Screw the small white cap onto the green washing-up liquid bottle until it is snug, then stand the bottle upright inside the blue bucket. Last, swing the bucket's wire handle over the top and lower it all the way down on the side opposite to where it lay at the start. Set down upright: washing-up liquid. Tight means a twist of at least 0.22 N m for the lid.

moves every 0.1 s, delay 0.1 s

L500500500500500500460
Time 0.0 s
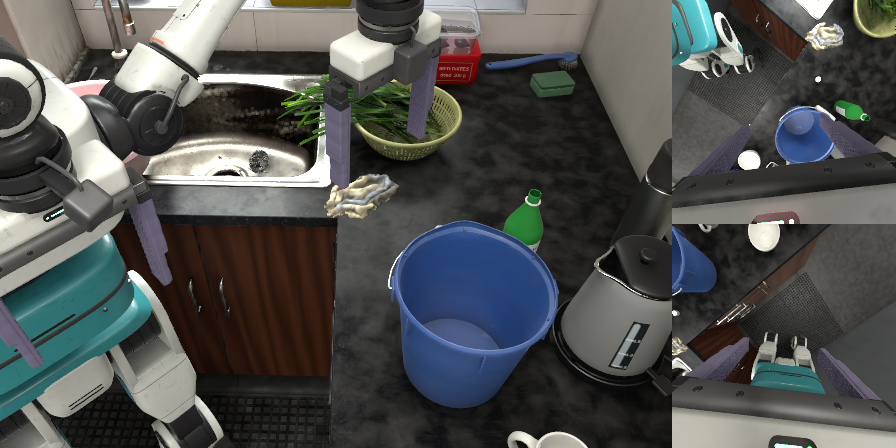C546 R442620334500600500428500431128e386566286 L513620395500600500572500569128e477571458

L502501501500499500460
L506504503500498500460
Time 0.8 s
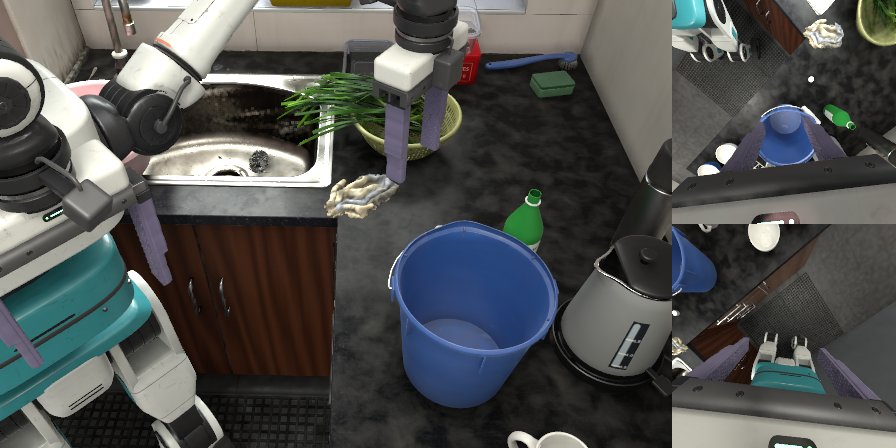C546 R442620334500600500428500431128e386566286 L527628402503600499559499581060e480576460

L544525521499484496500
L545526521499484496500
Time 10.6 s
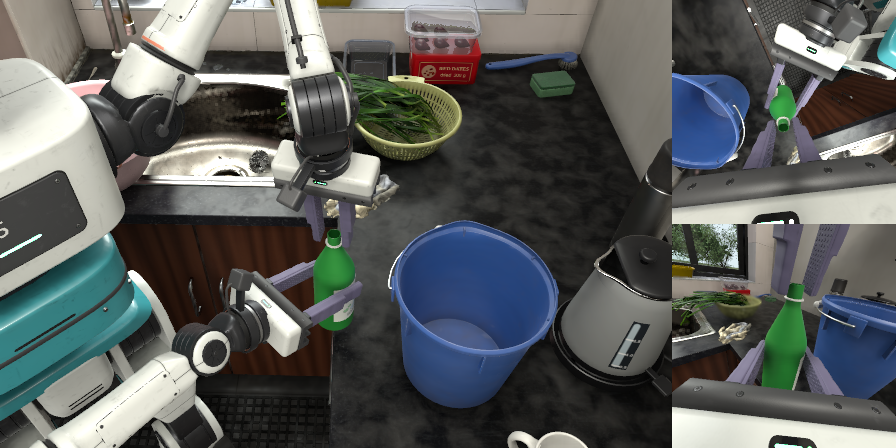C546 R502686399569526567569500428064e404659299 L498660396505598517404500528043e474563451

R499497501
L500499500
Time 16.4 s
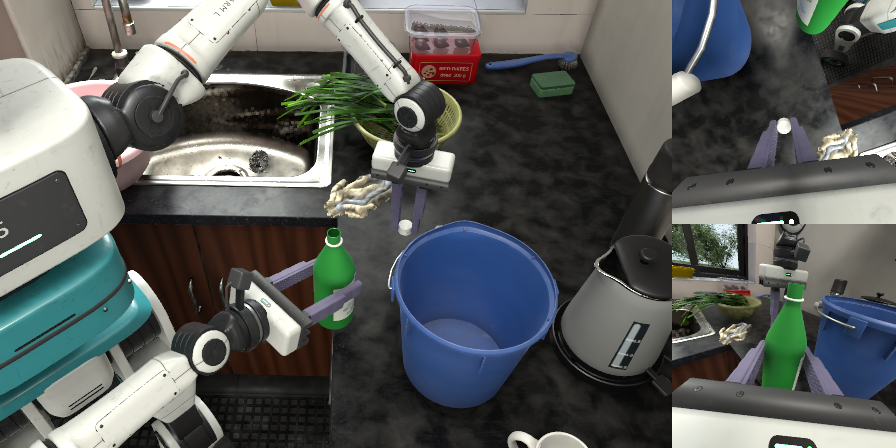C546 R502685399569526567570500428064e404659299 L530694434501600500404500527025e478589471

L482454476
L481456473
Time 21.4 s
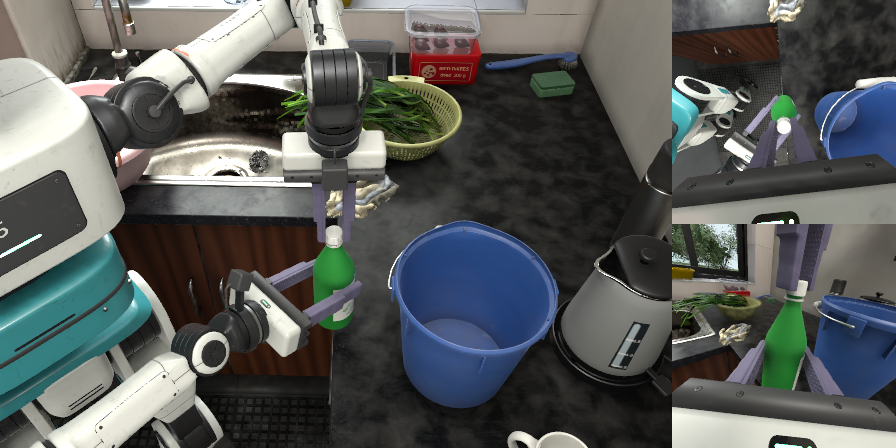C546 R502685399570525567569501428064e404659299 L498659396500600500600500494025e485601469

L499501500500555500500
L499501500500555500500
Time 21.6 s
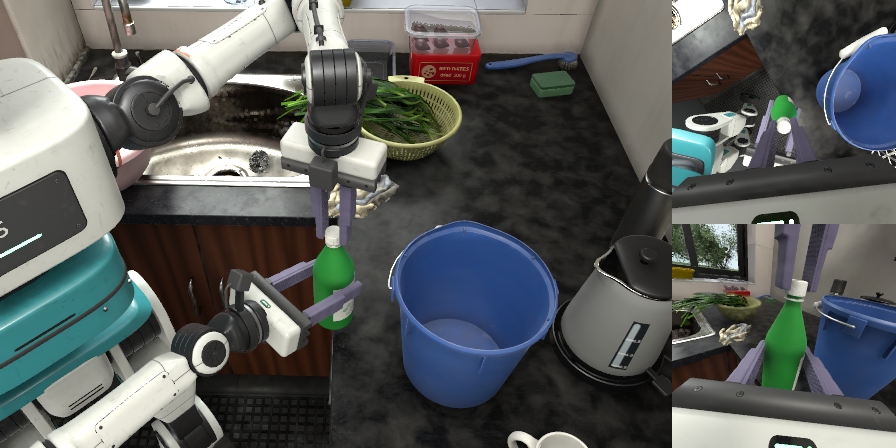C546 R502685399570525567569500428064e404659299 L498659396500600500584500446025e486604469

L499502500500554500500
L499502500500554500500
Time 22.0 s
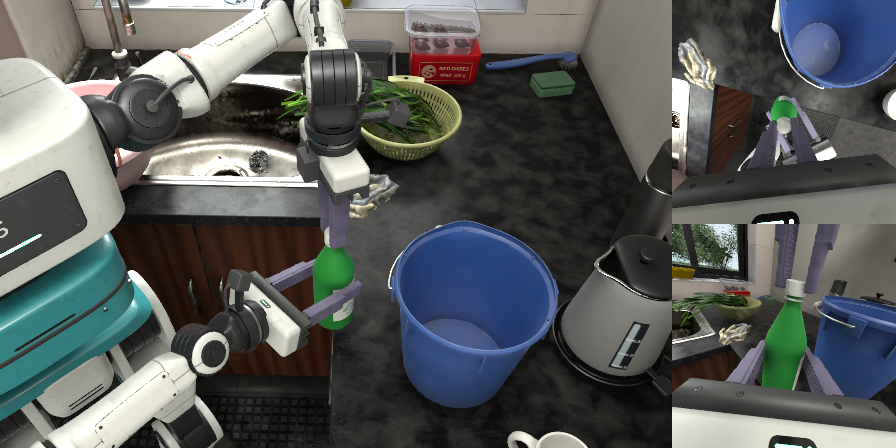C546 R502685399570525567569500428064e404659299 L498659396500600500528500404025e486606469

L499502500500549500500
L499502500500543499500
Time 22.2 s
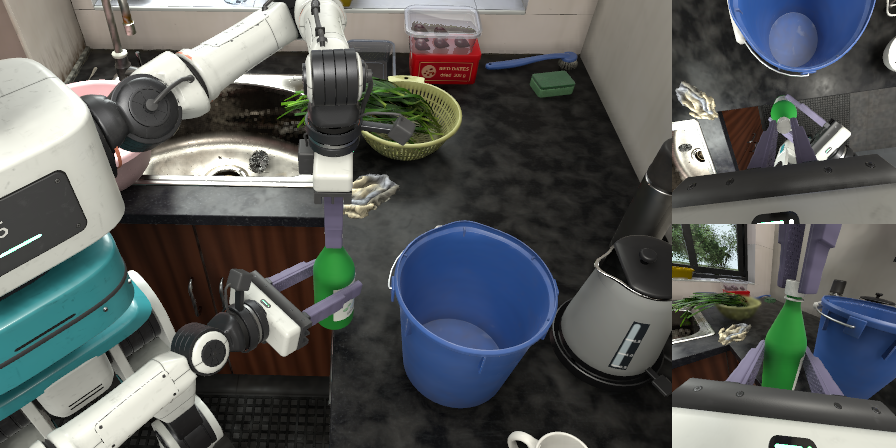C546 R502685399570525567569500428064e404660300 L498659396500600500482500402025e487607469

L499501500500534500500
L499501501500524500500
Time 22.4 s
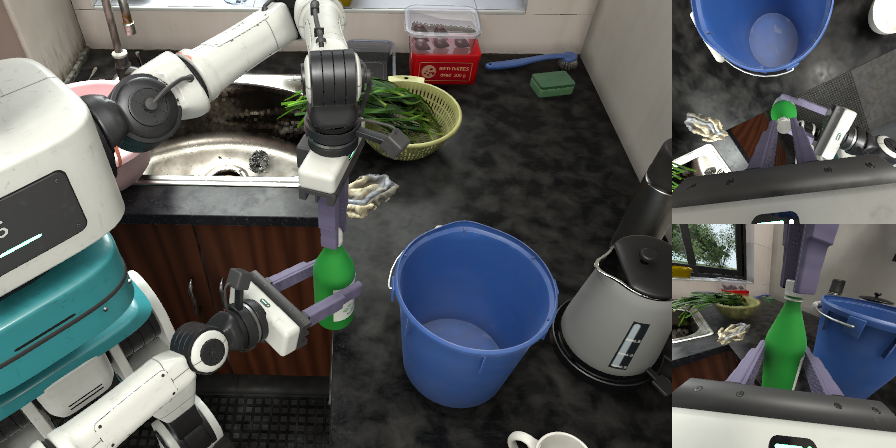C546 R502685399571526566568500427064e403660300 L498659396500600500463500407025e487607469

L499501500500515500500
hold
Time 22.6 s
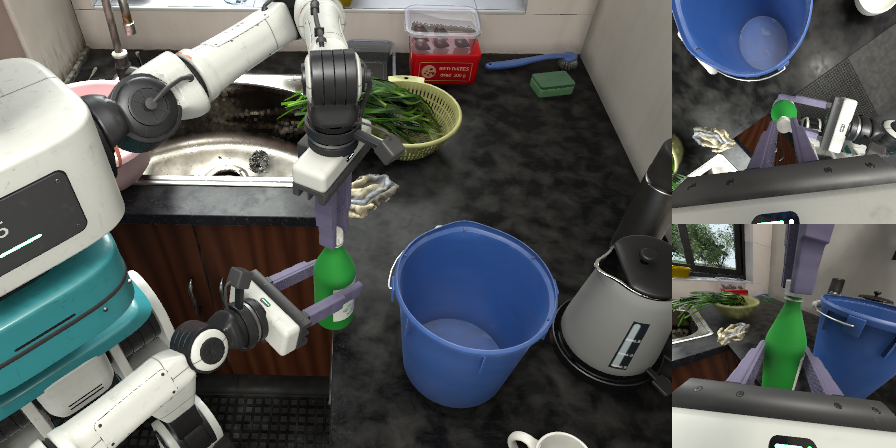C546 R502685399571526566568500427064e403660300 L498659396500600500451500413025e486607469

hold
hold
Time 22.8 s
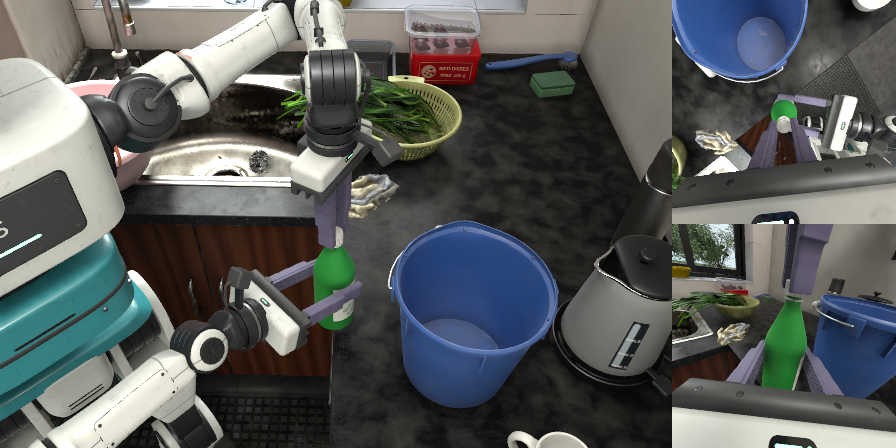C546 R502685399571526566568500427064e403660300 L498659396500600500449500414025e487607469

R499498501500498500540 L500501500500502500490
hold
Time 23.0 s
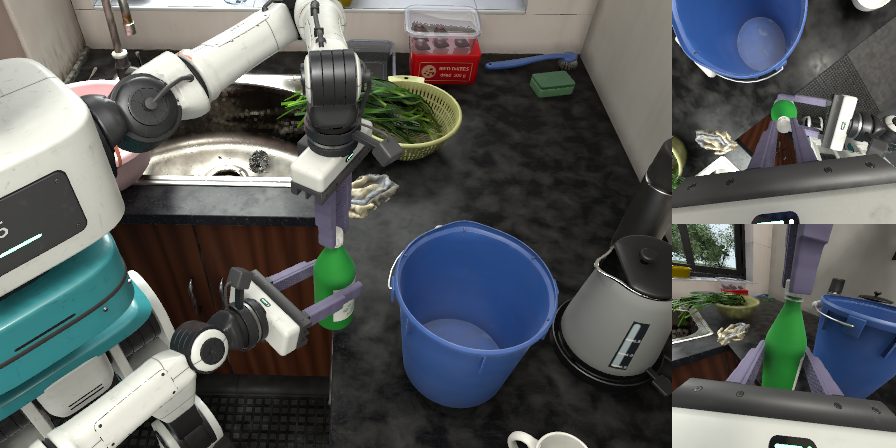C546 R502685399571526566568500427064e404660300 L498659396500600500449500414025e487607469

L499501500
hold
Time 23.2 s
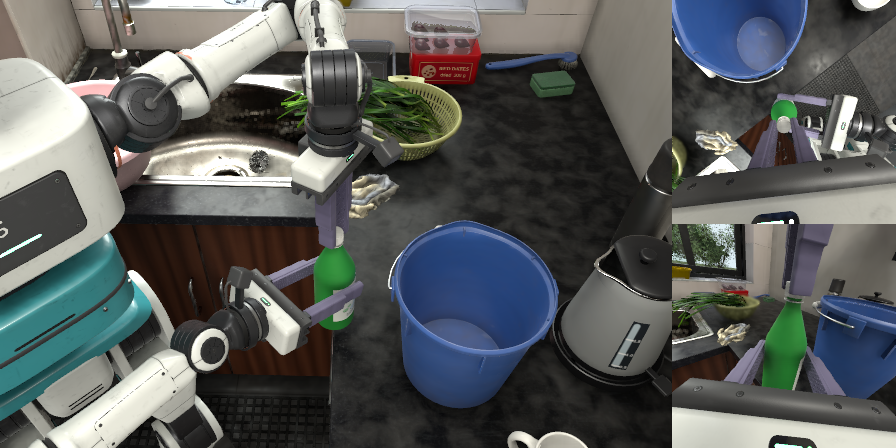C546 R502684400570526567569500428089e404659300 L498660396500600500448500415025e487607469

hold
hold
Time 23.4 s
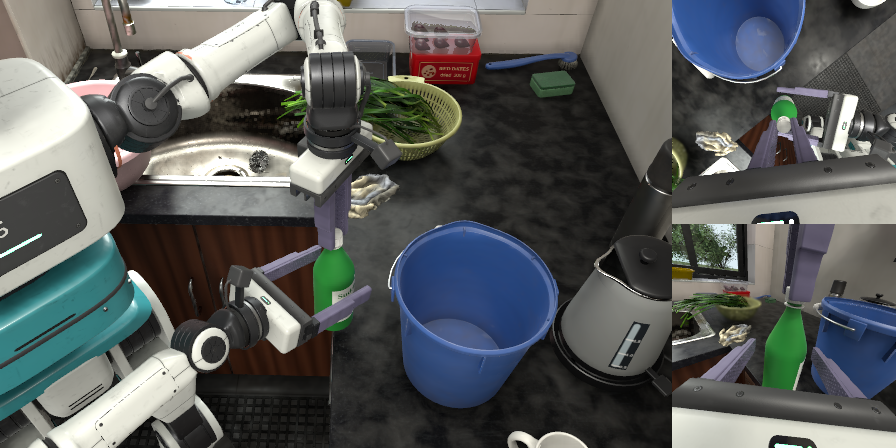C546 R502684400570526567569500428104e404659299 L498660396500600500447500415025e487607469

hold
Le498494500
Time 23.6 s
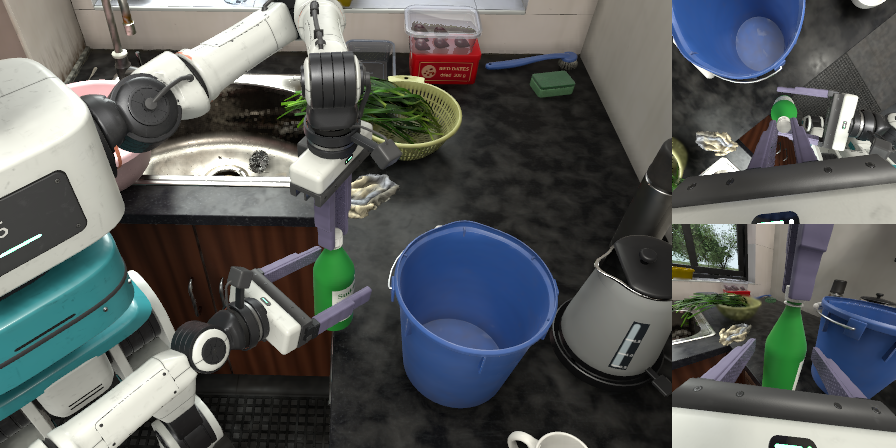C546 R502684400569526567569500428104e404659299 L498660396500600500447500415025e487607469

Le496488501
Le494484502
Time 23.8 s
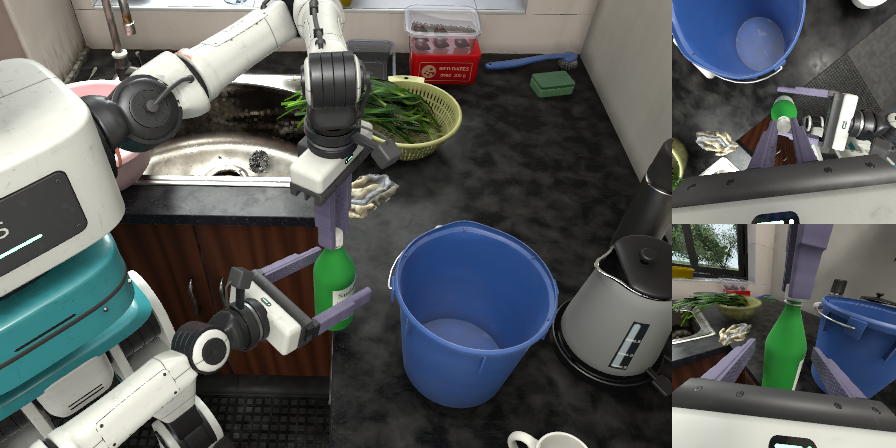C546 R502685399569526567569500428104e404659299 L498660396500600500447500415025e486606469

Le493480501
R499500499 L500497500e492478500
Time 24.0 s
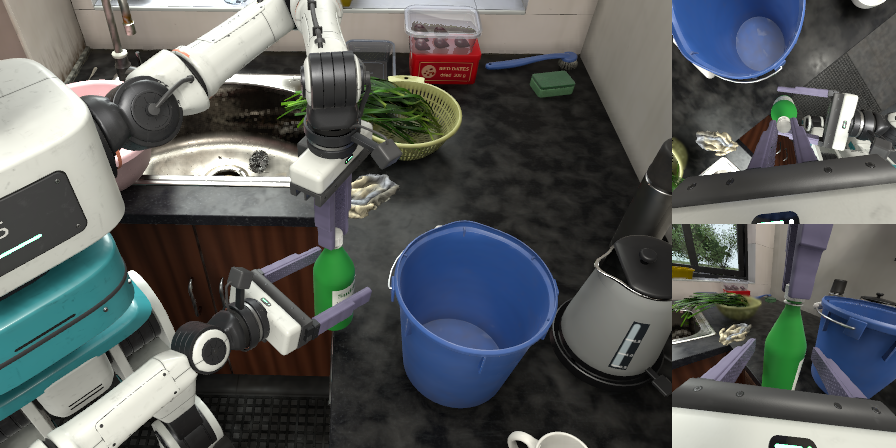C546 R502685399569526567569500428104e404658299 L498660396500600500447500415025e485602469

R495498495 L500491500500499500500e492479500
R490497491 L500482500500498500500e495486499
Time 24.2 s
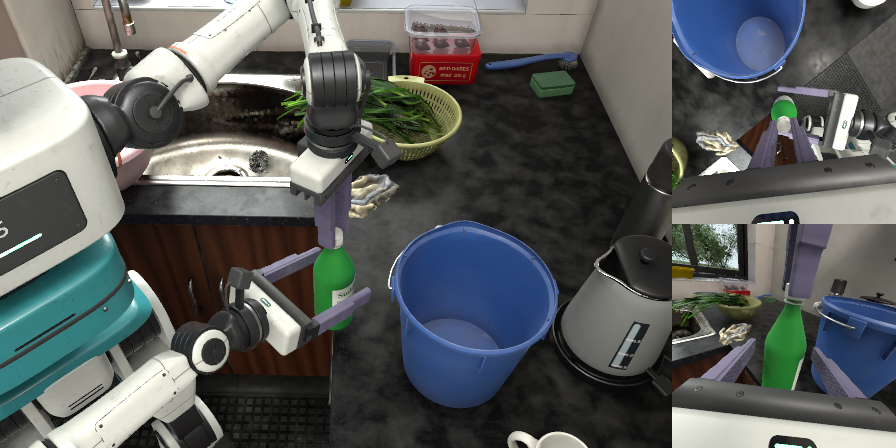C546 R501685398569526567569500428104e404659298 L498658396500600500448500415025e483596469

R483494484 L500470499500496500500e498489498
R477491478 L501460499500493500500e497484496
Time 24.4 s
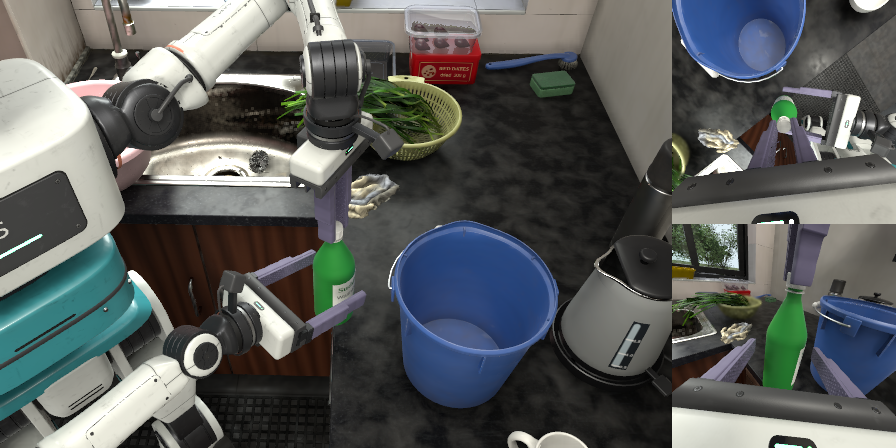C546 R499684396569526567569500428104e403659296 L498654396500600500449500414025e482594469

R471488472 L502450499500491500500e491472494
R467488470 L502443499500491500500e486464492
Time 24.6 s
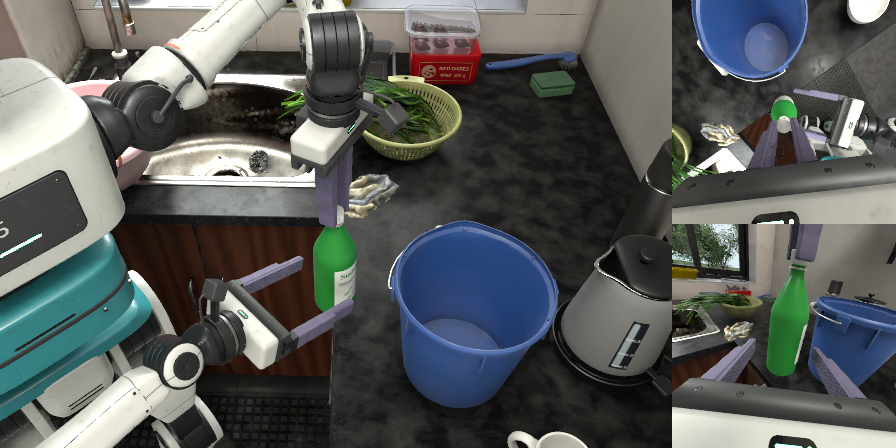C546 R491681389570526567569500428104e396659287 L499642396500600500456500410025e480587468

R469489472 L504441498500490500500e488466489
R475490477 L507444497500489500500
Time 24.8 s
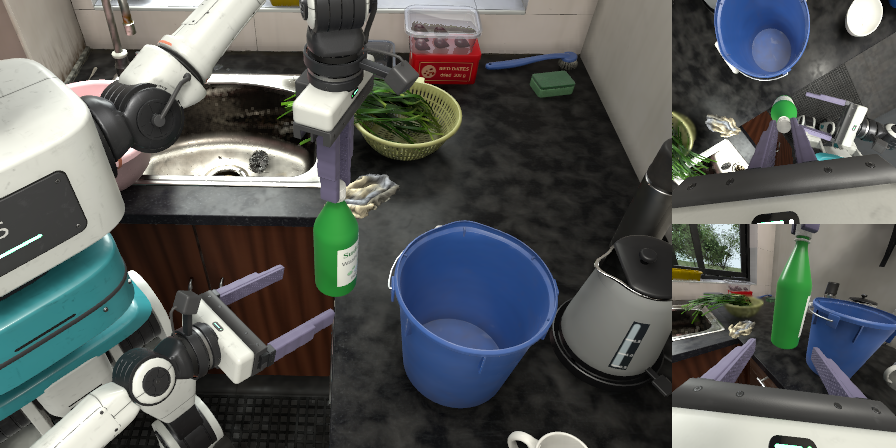C546 R484678383570526567569500428104e389658280 L500629396500600500463500407025e478580465

R483493484 L514451496500489500500
R489496490 L522458493500489499500
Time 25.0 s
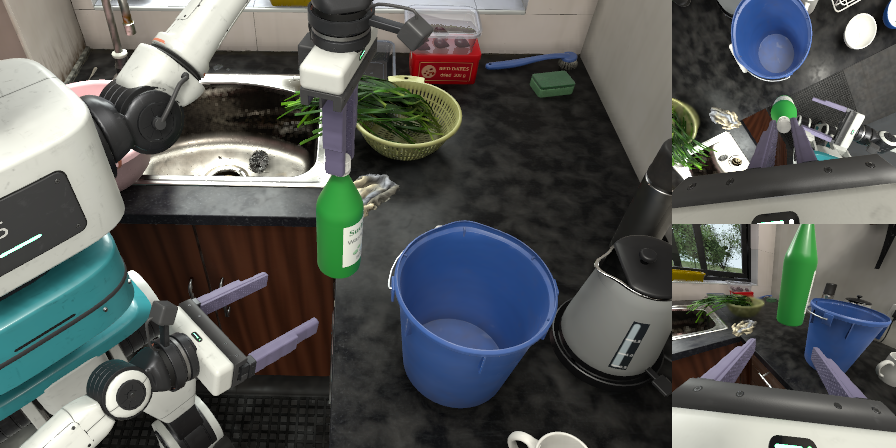C546 R481677379570526567569500428104e387657277 L501620395500600500469500405025e477576463

L532469489500489499500
R498500499 L540480486500489499500
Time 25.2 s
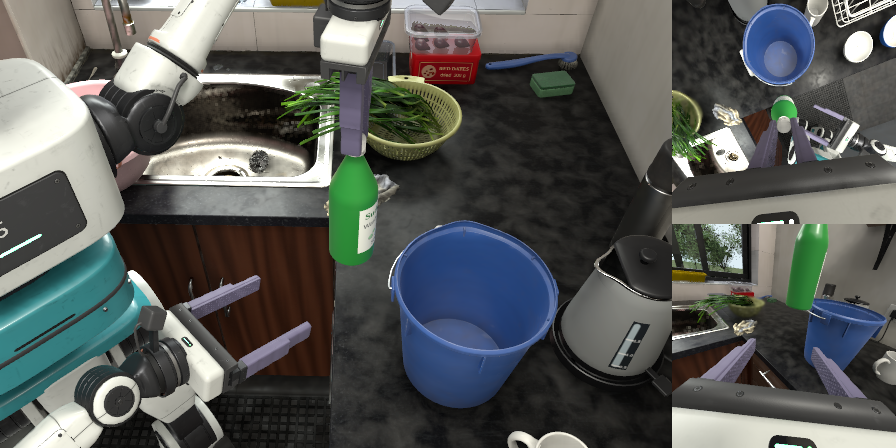C546 R479676378570526567569500428104e385656275 L507612393500600500477500403025e475570458

R500500500 L548490484500489499500
L552496483500491499500e514489463
